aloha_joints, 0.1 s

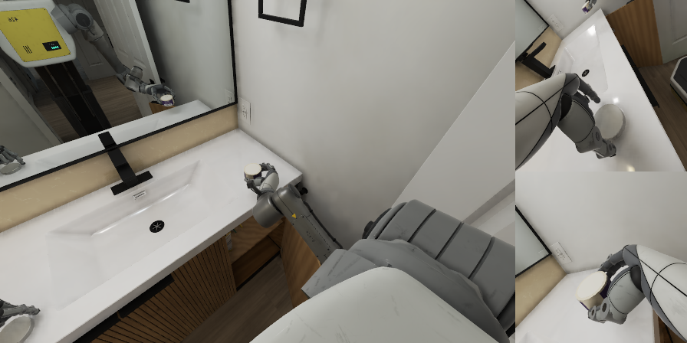R joints -9 16 7 122 150 56 -66, 568 -422 522, 90 -2 -43, 3 -99 12, 61, tips 12 12 134, 26 90 135, 7 88 134, -11 47 60. L joints 38 63 -58 71 -61 55 95, 588 348 456, 0 0 -100, -23 97 0, 57, tips 11 -1 134, 16 -101 136, 7 -47 80, -11 -43 72. Torso joints 846. Camera 117 -52 1102, 54 -46 -70, -65 -76 0
[0.658, 1.102, -1.006, 1.235, -1.061, 0.966, 1.660, 0.55, 0.011, -0.001, 0.134, 0.016, -0.101, 0.136, 0.007, -0.047, 0.080, -0.011, -0.043, 0.072, -0.159, 0.277, 0.124, 2.133, 2.619, 0.972, -1.151, 0.58, 0.012, 0.012, 0.134, 0.026, 0.090, 0.135, 0.007, 0.088, 0.134, -0.011, 0.047, 0.060, 0.846]

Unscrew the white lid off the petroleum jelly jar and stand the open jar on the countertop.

[0.694, 1.154, -0.999, 1.296, -1.056, 0.993, 1.719, 0.55, 0.011, -0.001, 0.134, 0.016, -0.101, 0.136, 0.007, -0.047, 0.080, -0.011, -0.043, 0.072, -0.137, 0.259, 0.151, 2.091, 2.585, 0.966, -1.112, 0.44, 0.015, 0.052, 0.124, 0.024, 0.070, 0.133, 0.006, 0.071, 0.131, -0.011, 0.047, 0.060, 0.846]
